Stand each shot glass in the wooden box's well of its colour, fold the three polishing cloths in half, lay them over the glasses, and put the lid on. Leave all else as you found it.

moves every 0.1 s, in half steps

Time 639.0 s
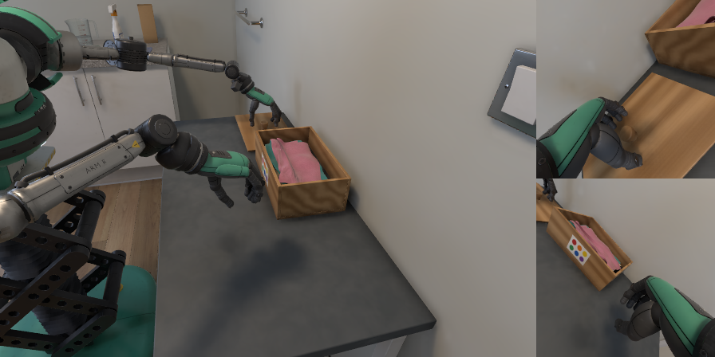C534 R484598377520598504587480545028t515526625i521568625m504568625r488569622l472570610e407555291 L498624522503600500400503502079t515500625i522404626m505408626r487432616l474423610e389562517

Lt500512498m502485500r503528455l505540454
Lm501492499r502509470l503518458
Li500497499l500501479
Ll500497493
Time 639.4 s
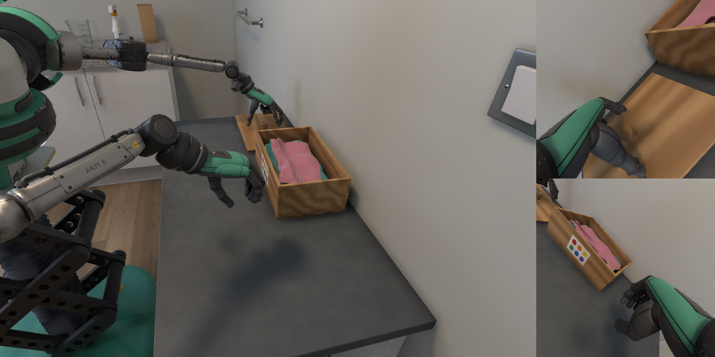C534 R484598377520598504587480545028t515526625i521568625m504568625r488569622l472570610e407555291 L498624522503600500400503502096t515512623i524397625m506394626r490460571l479462564e389562517

Lt500498501i500502501m500503500r500500495l500499496
Lt500492502i500509501m500508500
L500500500t500489502i500512501m500512500
Lt500487501i500510500m500511500
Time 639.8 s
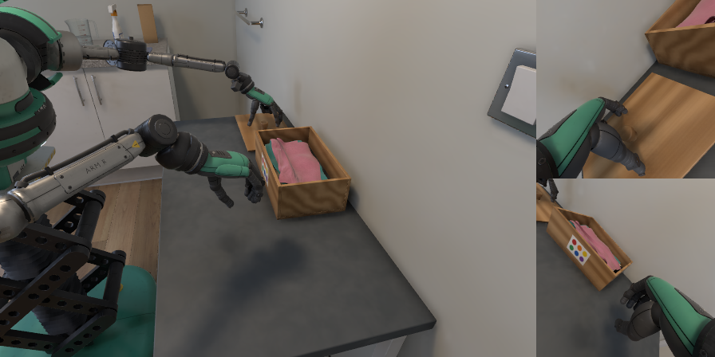C534 R484598377520598504587480545028t515526625i521568625m504568625r488569622l472570610e407555291 L498624522503600500400503502088t515506625i524405626m506401625r490460566l479461560e389562517

Li500509499m500512500
Li500509500m500512500
Lt500496499i500510500m500512500
Lt500492499i500512500m500512500
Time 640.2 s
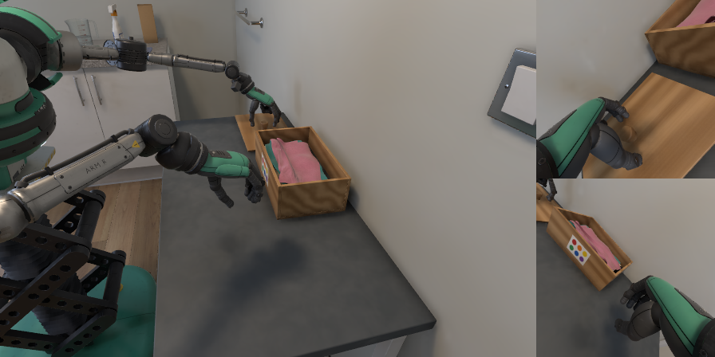C534 R484598377520598504587480545028t515526625i521568625m504568625r488569622l472570610e407555291 L498624522503600500400503502065t515496625i523416626m506416626r490460566l479461560e389562517

Lt500491500i500511500m500512500
Lt500491500i500505500m500505500
Lt500489500i500505500m500505500
Lt500490500
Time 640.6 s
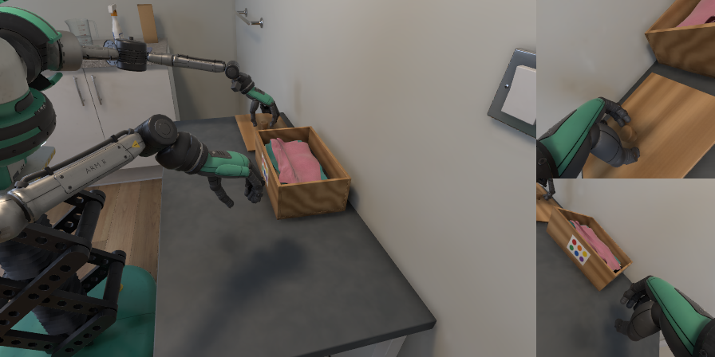C534 R484598377520598504587480545028t515526625i521568625m504568625r488569622l472570610e407555291 L498624522503600500400503502046t515487625i523426626m506426626r490460566l479461560e389562517

Lt500498499i500505499m500505499l500500499
Lt499500500i500501500m500501500l500500499
Lt500498500l501500500
L500502500l500500501
